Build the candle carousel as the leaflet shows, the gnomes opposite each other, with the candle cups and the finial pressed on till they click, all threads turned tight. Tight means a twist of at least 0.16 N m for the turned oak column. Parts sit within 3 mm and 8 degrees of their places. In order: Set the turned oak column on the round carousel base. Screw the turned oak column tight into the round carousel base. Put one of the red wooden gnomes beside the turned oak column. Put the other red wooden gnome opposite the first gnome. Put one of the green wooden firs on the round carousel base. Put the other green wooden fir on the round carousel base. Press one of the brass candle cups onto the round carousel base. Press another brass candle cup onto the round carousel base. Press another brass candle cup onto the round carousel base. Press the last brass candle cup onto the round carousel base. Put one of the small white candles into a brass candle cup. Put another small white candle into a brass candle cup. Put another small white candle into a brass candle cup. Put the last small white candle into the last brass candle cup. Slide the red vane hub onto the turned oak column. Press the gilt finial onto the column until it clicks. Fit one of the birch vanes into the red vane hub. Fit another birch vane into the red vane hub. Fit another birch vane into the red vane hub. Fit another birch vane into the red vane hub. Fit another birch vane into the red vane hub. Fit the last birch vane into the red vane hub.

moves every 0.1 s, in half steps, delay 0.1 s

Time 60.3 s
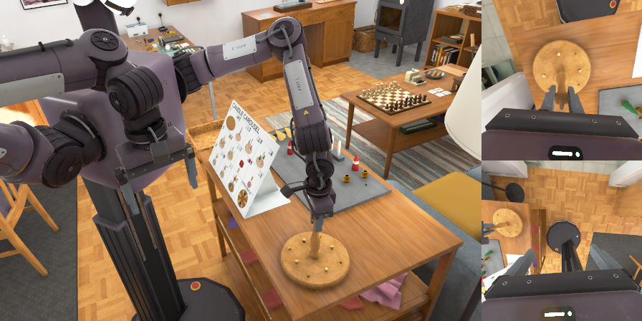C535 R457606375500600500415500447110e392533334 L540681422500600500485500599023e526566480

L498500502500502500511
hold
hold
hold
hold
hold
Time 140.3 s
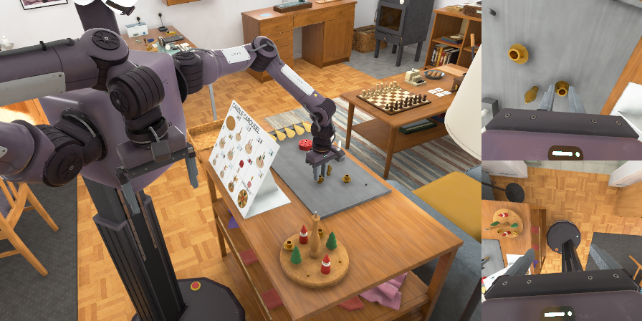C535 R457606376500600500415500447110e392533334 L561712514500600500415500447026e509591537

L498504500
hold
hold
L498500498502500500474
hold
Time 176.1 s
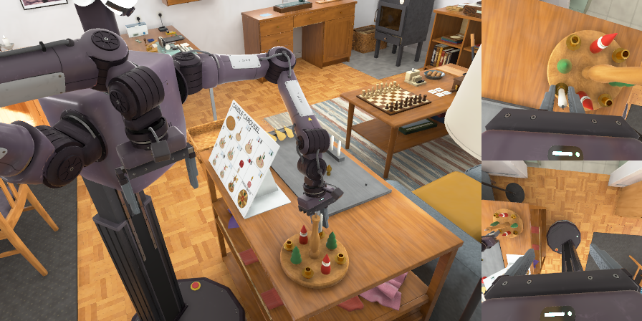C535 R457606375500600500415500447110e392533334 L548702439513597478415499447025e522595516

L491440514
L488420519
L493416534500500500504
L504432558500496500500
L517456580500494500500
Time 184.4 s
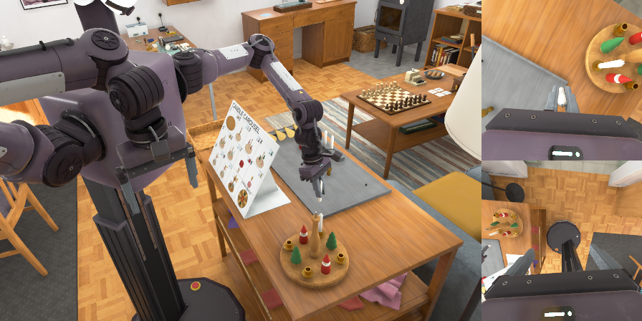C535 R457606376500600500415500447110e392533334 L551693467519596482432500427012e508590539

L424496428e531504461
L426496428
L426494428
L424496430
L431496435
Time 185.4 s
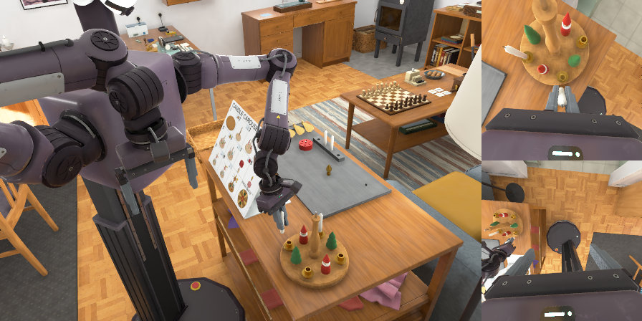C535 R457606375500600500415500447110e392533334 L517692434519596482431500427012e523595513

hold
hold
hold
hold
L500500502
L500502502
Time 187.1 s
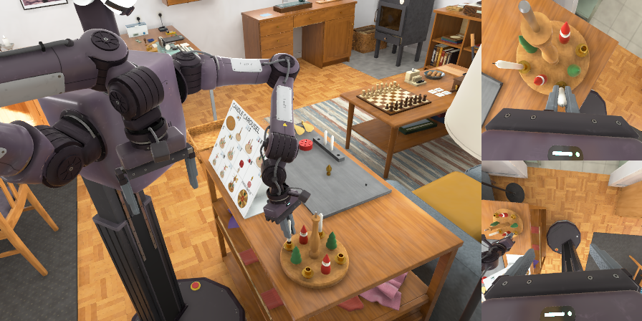C535 R457606375500600500415500447110e392533334 L522696429519597482431500427012e524598508

L498508500
L498508500
L498504500
L498500500500498500500
hold
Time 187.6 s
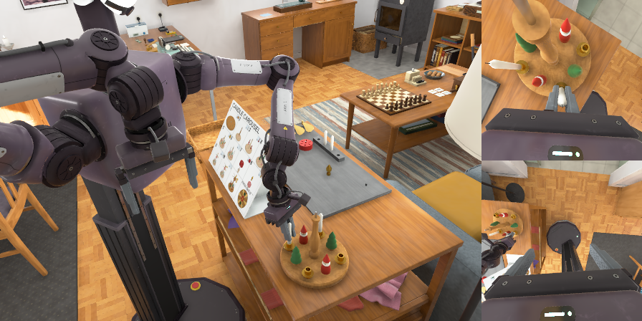C535 R457606375500600500415500447110e392533334 L522699429519597482431500427012e524599508

hold
L498508502
L498514502
L498514500
L498510500
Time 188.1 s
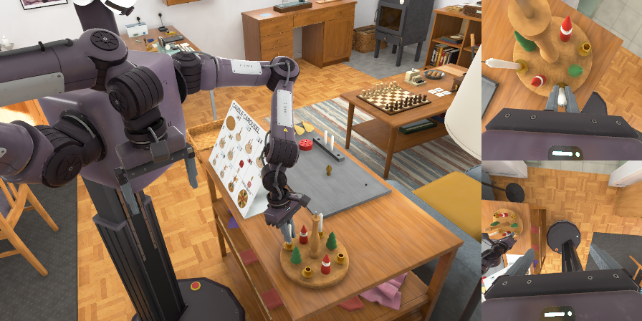C535 R457606375500600500415500447110e392533334 L522700429519597482432500427012e524600508

hold
hold
hold
L500500500500500500513
hold
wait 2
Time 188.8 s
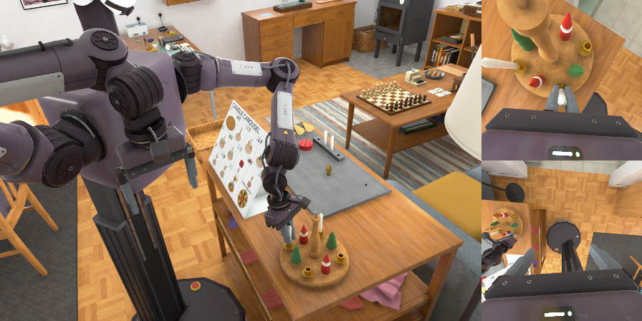C535 R457606375500600500415500447110e392533334 L522702429519597482432500427012e524601507

hold
hold
L495486505
L491466508
L486442511
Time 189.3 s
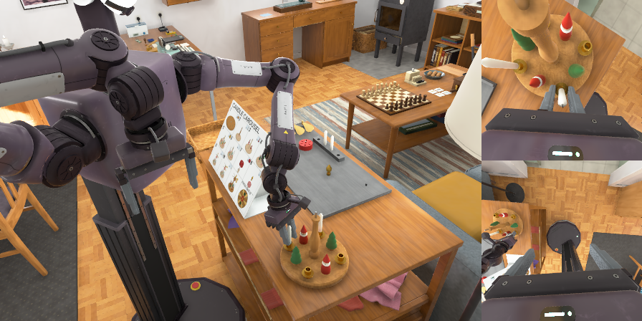C535 R457606375500600500415500447110e392533334 L522701429519597482432500427025e524600508

L480420514e502460520
L491416526500492500504
L511432543500480500500
L530456555500470500500
L546480564502466500500
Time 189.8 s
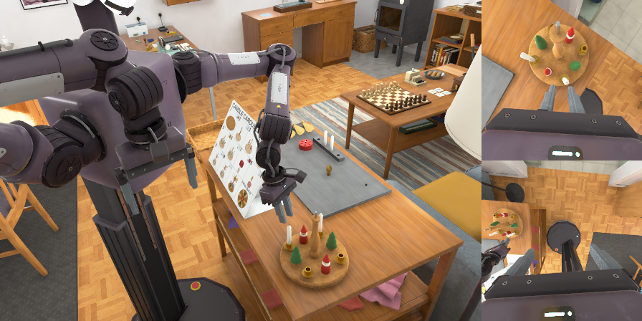C535 R456606375500600500415500447110e392533334 L521682436521596483437500422028e522591516

L555496566502464500500
L559504567500464500500
L557506568500464500500
L557504566500464500500
L557504566500466500500
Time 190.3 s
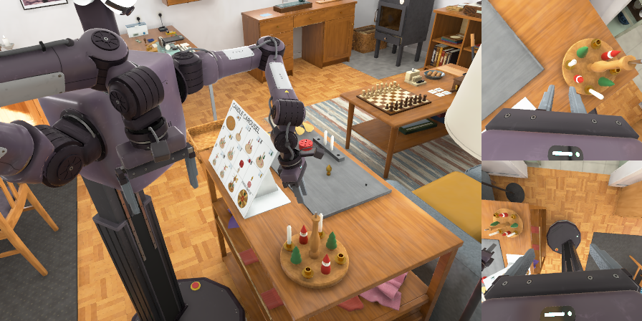C535 R457606375500600500415500447110e392533334 L536680454525596491467500405029e515589530

L557504566500466500500
L556504564502464500500e491492516
L554506564502464500500e494492509
L555504566500464500500
L551504569500464500500
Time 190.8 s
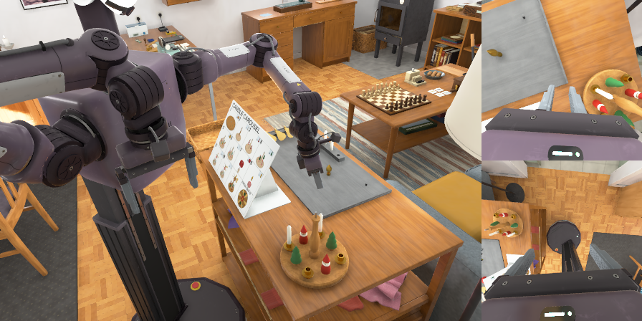C535 R457606376500600500415500447110e392533334 L553682472526597500501500400029e510588537

L547504570502466498500
L542504573502466498500
L536504576500464500500
L533504579500464500500
L527504582500464500500
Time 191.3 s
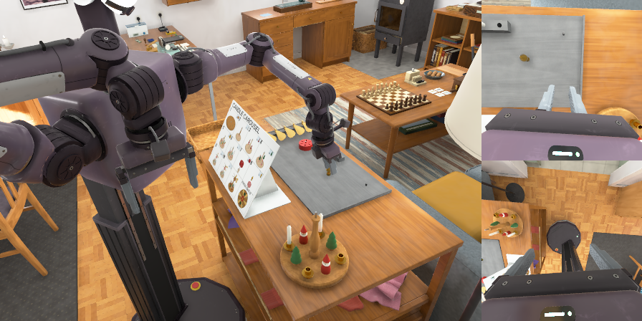C535 R457606376500600500415500447110e392533334 L566684493524597509535500406029e507588540

L519504584500466500500
L518504584502466500500
L516504585502464498500
L513504583500464498500
L515502583500466500500
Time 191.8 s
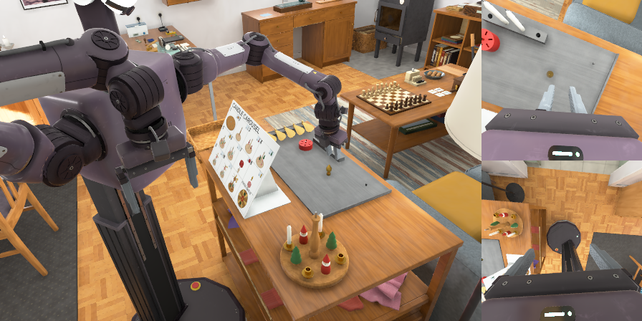C535 R457606376500600500415500447110e392533334 L573686516520597517565500424029e504588543

L516502585500466500500
L513504583502464500500
L514504585502464500500e518502486
L515502583500466500500e521500481
L514502579500466498500
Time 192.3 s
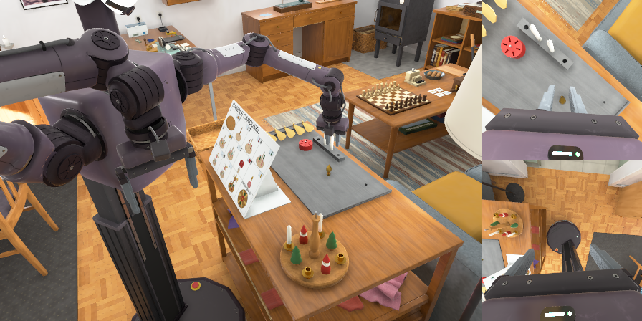C535 R457606376500600500415500447110e392533334 L578688540512597522587500451029e504589543

L511502573502468500500
L508502560502474500500
L507500543500482500500
L503498526500488500500
L500498510
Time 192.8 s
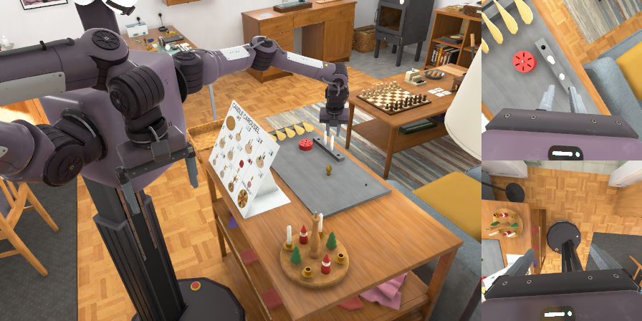C535 R457606376500600500415500447110e392533334 L581689559506597525597500476029e510591537

L496498501
hold
hold
hold
hold
L496496499
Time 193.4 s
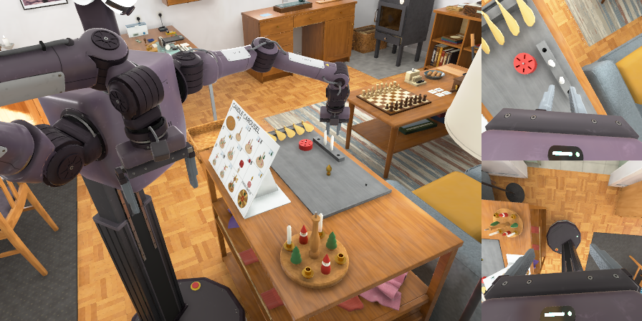C535 R457606376500600500415500447110e392533334 L582689560505597525598500478029e510592536

hold
L496496499
hold
hold
L498514502
L499534506
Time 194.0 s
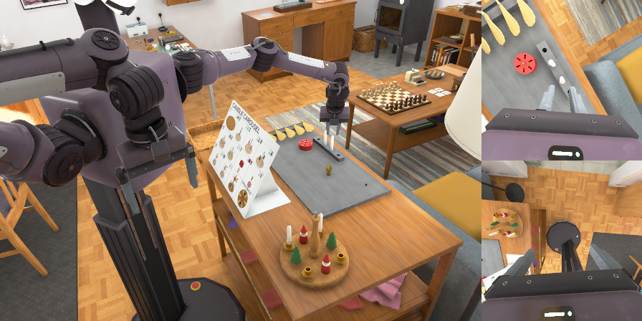C535 R457606376500600500415500447110e392533334 L582689560505597525598500478029e510592536

L500552510502500498500
L501562514
L499558515
L500546512
L500530508
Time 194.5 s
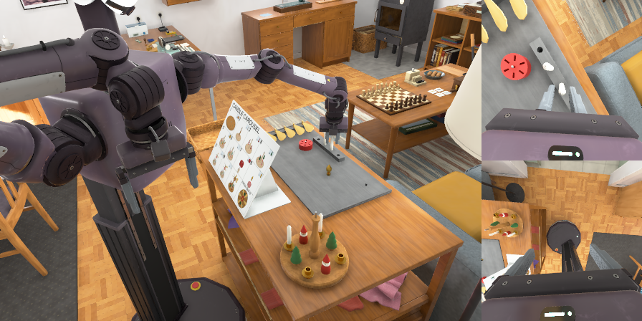C535 R457606376500600500415500447110e392533334 L582703563506597526598500478029e514601528

L498518502
L496506501
hold
L494496501
L494498501500500500472
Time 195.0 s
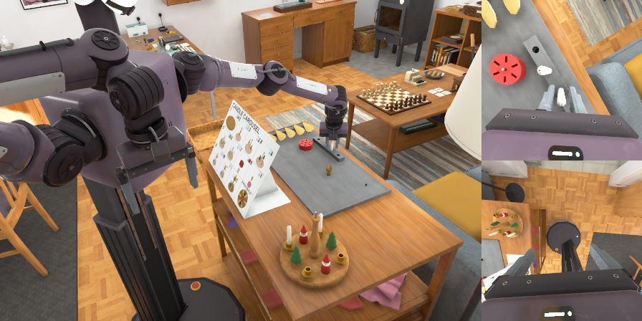C535 R457606376500600500415500447110e392533334 L583709565506597525598500478029e516607522

L496496499
hold
hold
hold
hold
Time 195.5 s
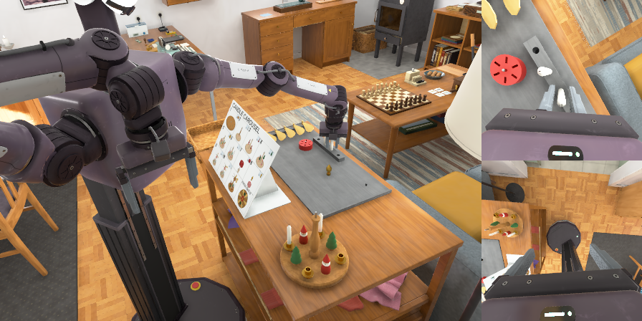C535 R457606376500600500415500447110e392533334 L583709565506597525598500478020e516608521

hold
hold
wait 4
L493496497
hold
hold
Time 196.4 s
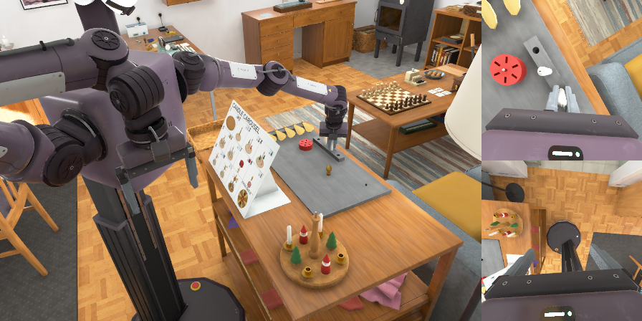C535 R457606376500600500415500447110e392533334 L583709565506596526598500478011e516607522

hold
L496486499
L495472497
L492454491
L484440483
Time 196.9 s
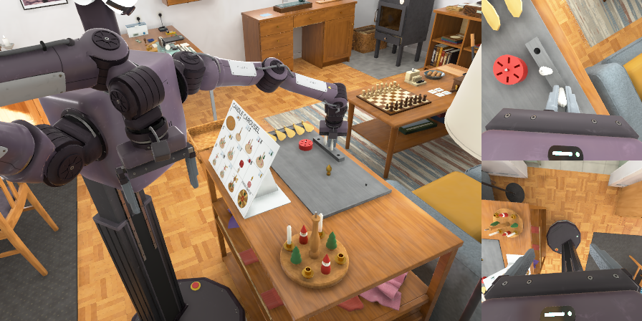C535 R457606376500600500415500447110e392533334 L583706565506596526598500478011e515604525

L471440457
L457448431
L451458414
L448470407
L447476405
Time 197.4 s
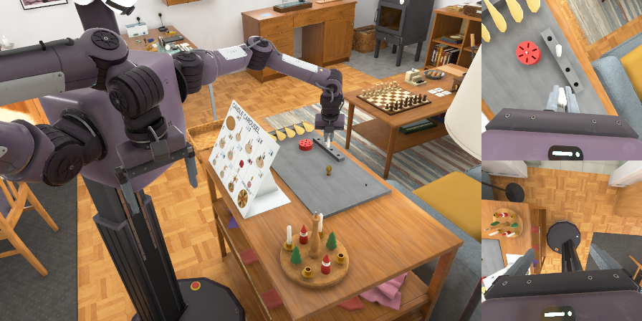C535 R457606376500600500415500447110e392533334 L575692551507596526598499478011e505591542

L447476405
L446476405
L444476406
L446476405
L447476405
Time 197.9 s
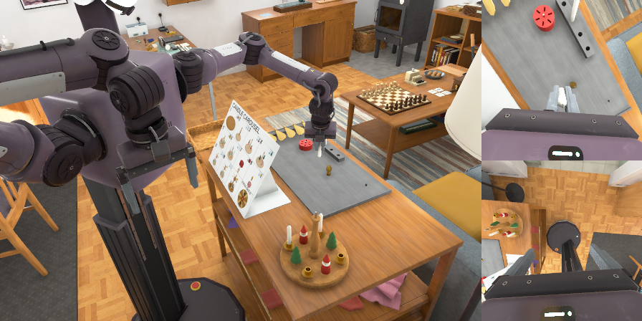C535 R457606376500600500415500447110e392533334 L561685525507596526597499478011e501589546

L451478412
L453482420e528492478
L455480420e538476468
Re504500499 L455476411e546464454
Re504502499 L456476405e551460440
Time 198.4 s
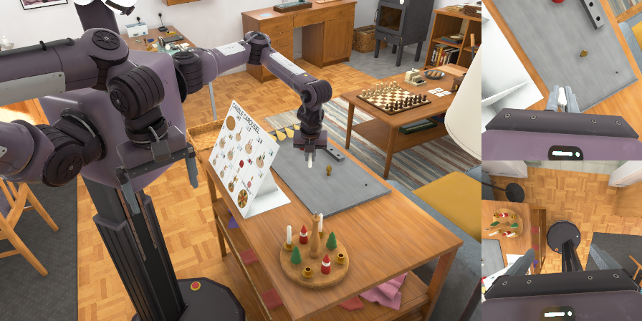C535 R457606376500600500415500447110e392533334 L548679501506596525598499478011e507587540

L461474402e554460427
L469474400e552460418
L474474397e548458408
L480474396e542450395
L484476395e531440385
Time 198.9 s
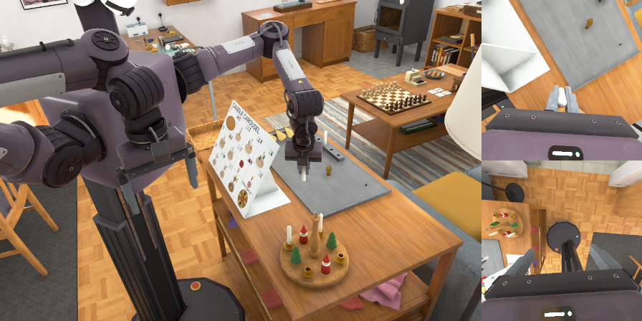C535 R457606375500600500415500447110e392533334 L538673474506596526598500478011e520575520

L486474395e519446386
L486474395500502500500e509456388
L487474397e502468393
L487476397e493474399
L487476397498500500500e485476399
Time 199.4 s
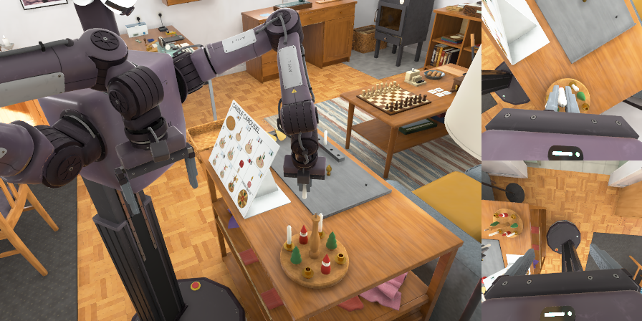C535 R457606375500600500415500447110e392533334 L535666444506596526597500477011e525562489

L489474396e480484402
L489476396e471484400
L487480397e465492401
L487496400e466512405
L488526411e469536408
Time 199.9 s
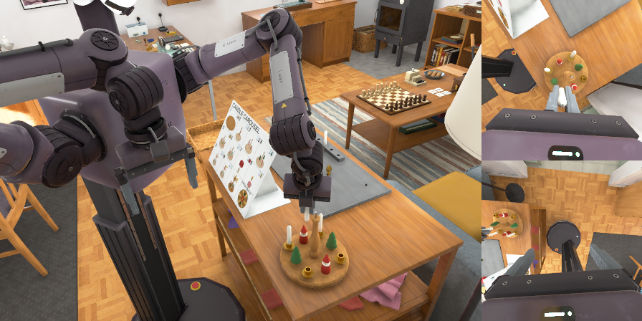C535 R457606375500600500415500447110e392533334 L532660414506596526597500477011e518557461

L492558432
L497586464
L500600490
L500596502
L499580504
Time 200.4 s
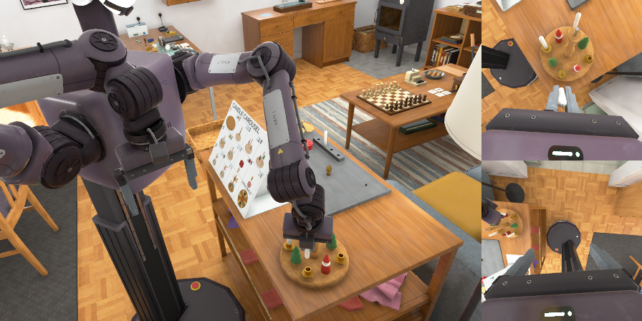C535 R456606375500600500415500447110e392533334 L530677398506596526597500477011e513571443

L499560504
L499538504e499540496
L499516504
hold
hold
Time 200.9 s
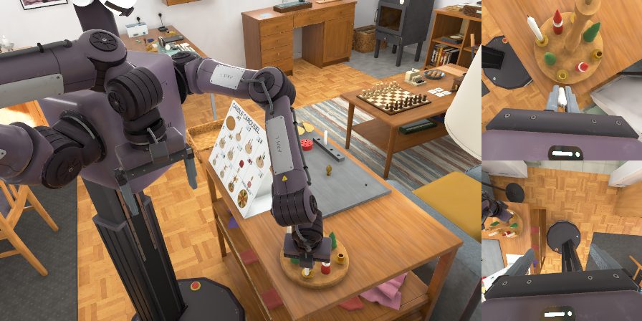C535 R456606375500600500415500447110e392533334 L530692398506596526597500477011e513583441

hold
L498498502
hold
L500500510
L504504522
L506506527
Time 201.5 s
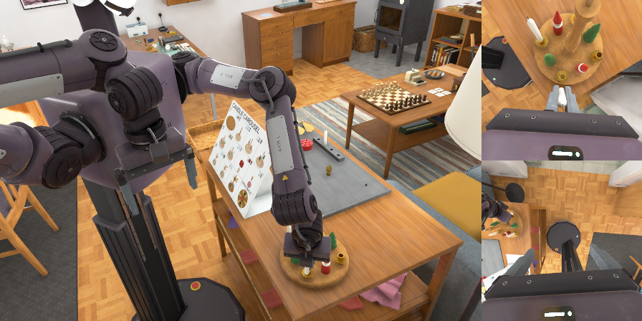C535 R456606375500600500415500447110e392533334 L530692399506596526597500477011e513583442

L506508529
L506508527
L503510522
L501512514
L502512510
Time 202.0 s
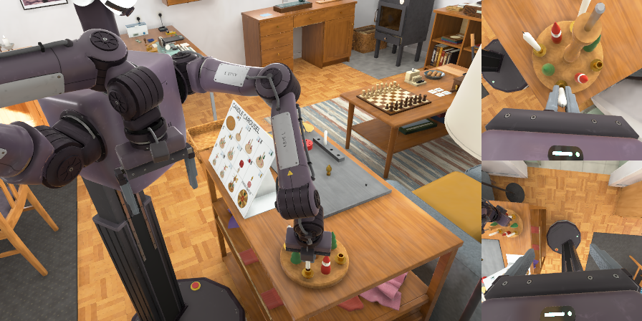C535 R457606375500600500415500447110e392533334 L532695406506596526597500477011e516583446

L501510506e502520502
L498508502e500520502
L499510504e499516496
L498508502e497512496
L498504502
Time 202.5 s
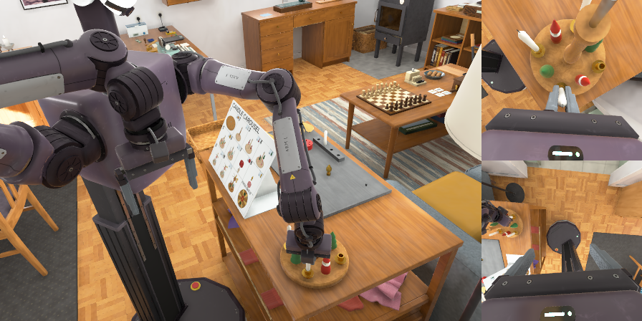C535 R456606375500600500415500447110e392533334 L532698406506596526597500477011e517587447

hold
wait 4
L501500504
L501500506
L502500508
hold
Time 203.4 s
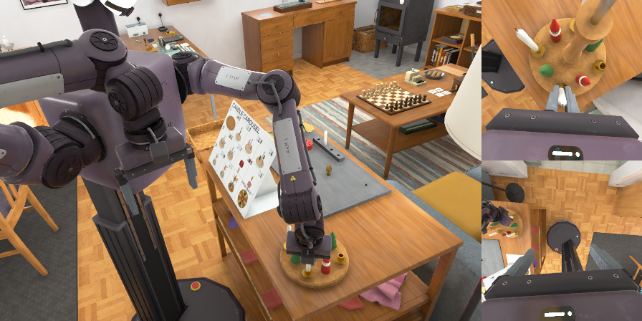C535 R456606375500600500415500447110e392533334 L532699406506597525597500477011e517587447

hold
L501506506
L501514506
L501516506
L501512506
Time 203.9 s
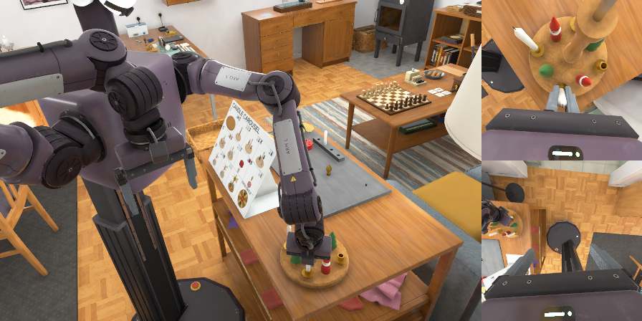C535 R456606375500600500415500447110e392533334 L532701406506597525597500477011e517588448

hold
hold
L501504506502500498512
hold
L501504506500500500500
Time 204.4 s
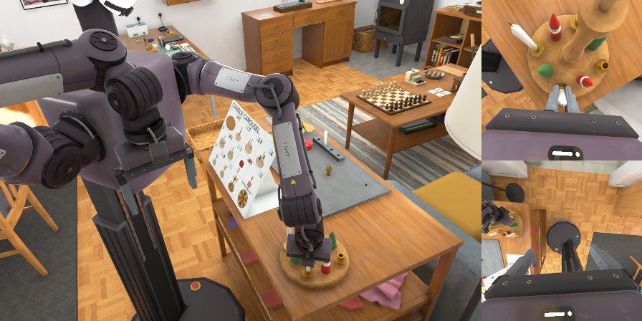C535 R456606375500600500415500447110e392533334 L532702406506597525597500477011e516589447

hold
hold
L496496503
L496484499
L497464495
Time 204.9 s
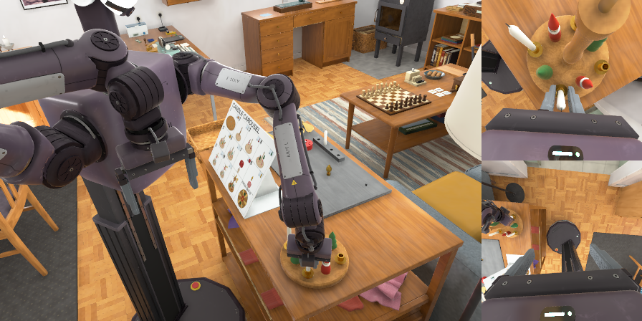C535 R457606375500600500415500447110e392533334 L533702407506597525597500477023e517590447

L496442489
L494420481
L494406483500500500505
L496398491e494434499
L500398508e494420509
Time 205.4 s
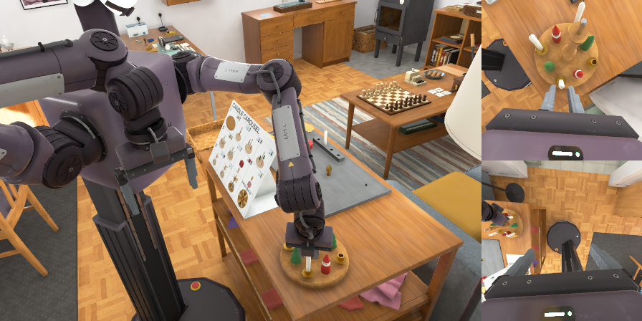C535 R457606375500600500415500447110e392533334 L532685402506597525597500477023e517579448

L507404531e500422531
L515428560e506430550
L522460585e514448567
L525484599e520470578
L526500605e523488583
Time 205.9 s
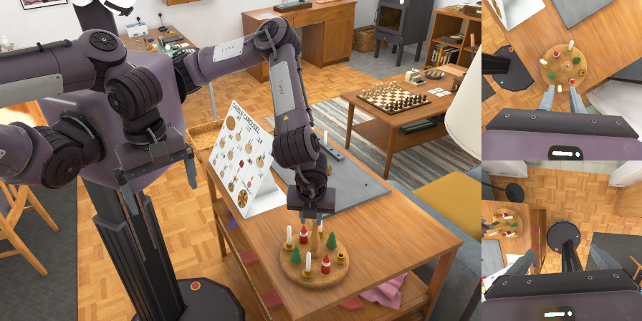C535 R456606375500600500415500447110e392533334 L534663413507597525597499477028e518559460

L528506605e522502585
L526508603e516504585
L526508603e509500582
L526508603e502498579
L526506603e497502576
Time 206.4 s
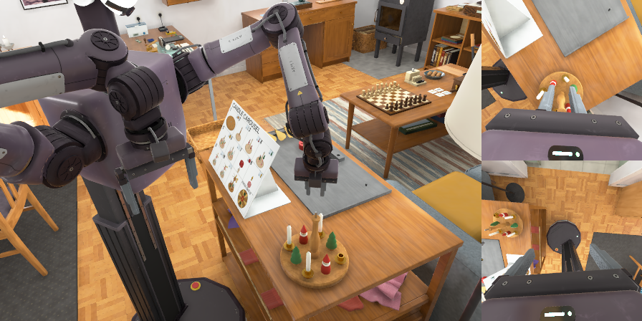C535 R457606375500600500415500447110e392533334 L542665442506597525597500477028e523557485

L524506603e495514585
L526508603e492524589
L526508603e487524584
L526506603e480522580
L525506601e476532581
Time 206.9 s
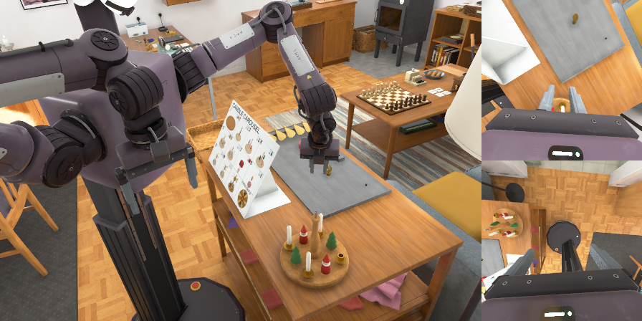C535 R457606375500600500415500447110e392533334 L550667471506597525597500477028e521561510

L523508601e472540579
L525508601e468544574
L525506601e467548566
L523506601e463542559
L525506601e465540548
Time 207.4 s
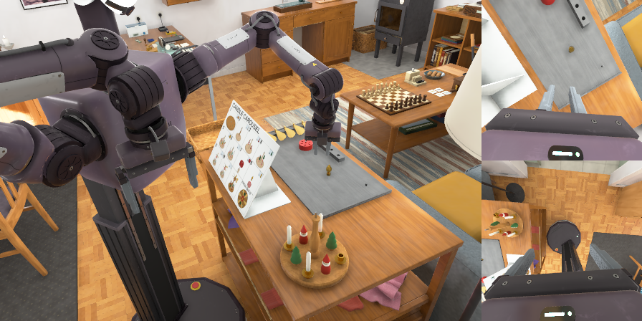C535 R457605376500600500415500447110e392533334 L558669499506597525597500477028e512572533

L525506599e467534539
L523506601e470528533
L525506599e475526526
L525506599
L525506601
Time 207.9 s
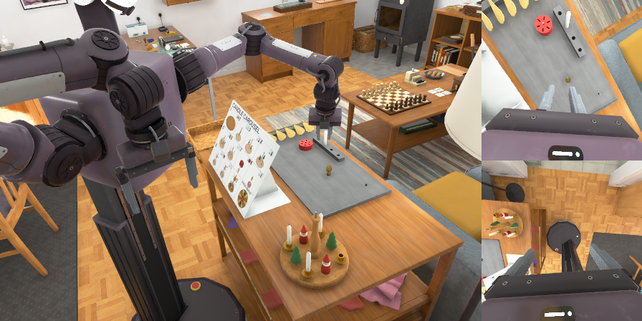C535 R457606376500600500415500447110e392533334 L565672528506597525597500477028e501581545

L525504599
L525504599
L525510599
L524518597
Re504498499 L521532583e531512473
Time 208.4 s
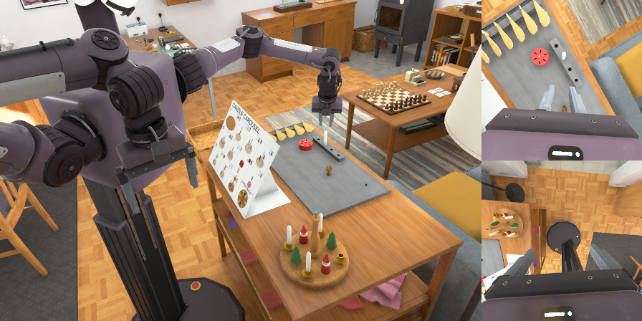C535 R457606376500600500415500447110e392533334 L573675557506597525597500477028e500583546

L517548564e536522468
L510556539
L503548516
L499530504
L498512498
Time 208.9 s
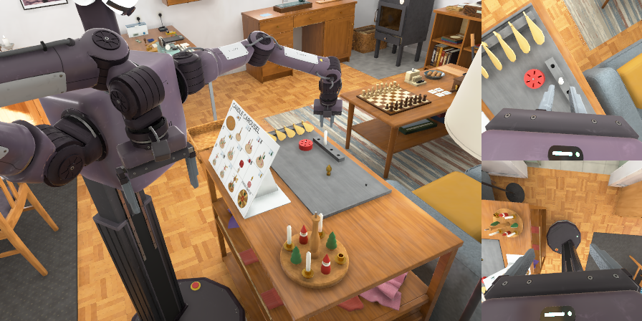C535 R457606376500600500415500447110e392533334 L577688572506597525597500477028e507588539

hold
hold
L496496499
hold
hold
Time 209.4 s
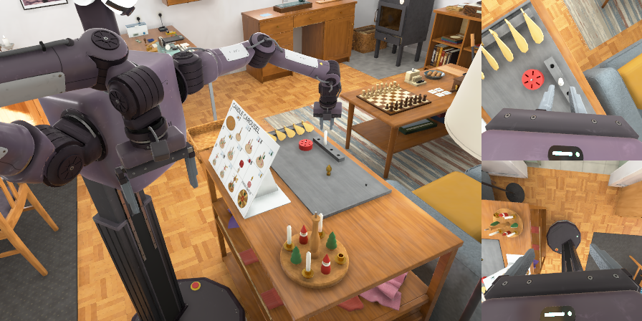C535 R457606376500600500415500447110e392533334 L577689572506597525597500477028e508589539

hold
hold
L495496497
L495496495
hold
hold
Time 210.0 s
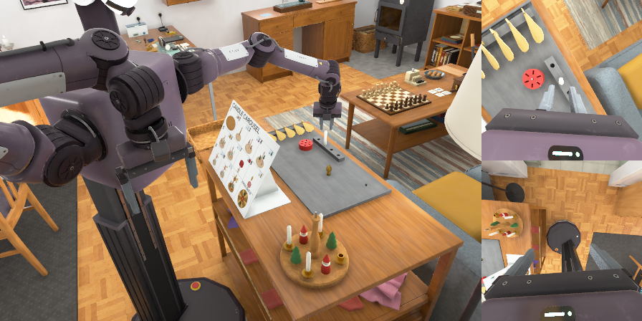C535 R457606376500600500415500447110e392533334 L577689572506597525597500477028e508589539

L498514502
L497534507
L498550509
L500558512
L500556512500500500500
